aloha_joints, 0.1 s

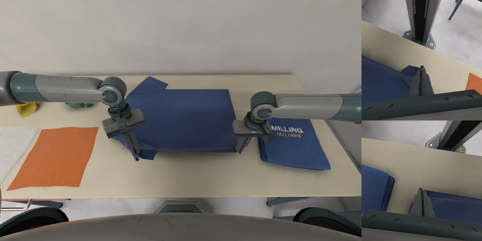R joints 75 55 -101 128 75 -79 75, 408 -263 870, -12 0 -99, 0 100 0, 4. L joints 81 47 -100 129 94 -79 113, 368 182 932, -33 -8 -94, -51 85 11, 5. Torso joints 777. Base. Head 0 55. Camera 127 0 1491, 57 0 -82, 0 -100 0
[1.416, 0.812, -1.747, 2.250, 1.648, -1.382, 1.968, 0.04, 1.308, 0.960, -1.770, 2.238, 1.306, -1.377, 1.309, 0.03, 0.777, 0.000, 0.000, 0.000, 0.001, 0.959]

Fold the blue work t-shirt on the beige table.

[1.339, 0.826, -1.791, 2.353, 1.508, -1.340, 2.071, 0.05, 1.258, 0.989, -1.794, 2.342, 1.135, -1.362, 1.414, 0.00, 0.777, 0.000, 0.000, 0.000, 0.000, 0.959]
